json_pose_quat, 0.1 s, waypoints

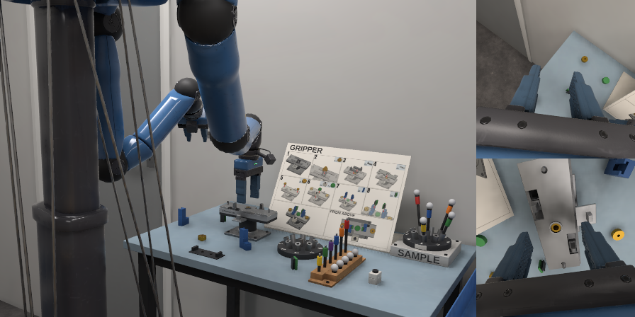R 526 140 123, 0 0 -100, -97 -26 0, 67. L 467 325 296, 52 48 -70, 68 -73 0, 41. Base. Camera -596 -1072 549, 65 73 -18, 75 -66 1
{"right": {"position": [0.526, 0.140, 0.123], "rotation": [0.002, -0.793, 0.609, 0.000], "gripper": 0.067}, "left": {"position": [0.467, 0.325, 0.296], "rotation": [0.141, -0.859, -0.339, -0.357], "gripper": 0.041}, "base": [0.000, 0.000, 0.000]}

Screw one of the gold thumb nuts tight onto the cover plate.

{"right": {"position": [0.525, 0.140, 0.186], "rotation": [0.003, -0.791, 0.612, 0.001], "gripper": 0.041}, "left": {"rotation": [0.138, -0.859, -0.338, -0.358]}}
